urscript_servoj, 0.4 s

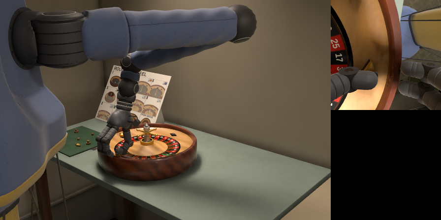R joints 92 51 -116 130 -65 7 12, 441 -213 75, -34 17 -93, -83 41 38, 29, tips 0 -22 150, 15 29 160, -15 29 160. Torso joints 768. Base. Camera -903 -731 716, 93 22 -31, 22 -98 -3
servoj([1.6088, 0.8965, -2.0303, 2.2627, -1.1402, 0.1266, 0.2023])
rq_move(207)
set_thumb([0.000, -0.022, 0.150])
set_index([0.015, 0.029, 0.160])
set_middle([-0.015, 0.029, 0.160])
set_torso([0.768])
set_base([0.000, 0.000, 0.0000])

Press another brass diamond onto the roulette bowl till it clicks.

servoj([1.5967, 0.8926, -2.0314, 2.2535, -1.1346, 0.1476, 0.1922])
rq_move(189)
set_thumb([0.000, -0.030, 0.162])
set_middle([-0.015, 0.024, 0.160])
set_torso([0.766])
set_base([0.000, 0.000, 0.0005])
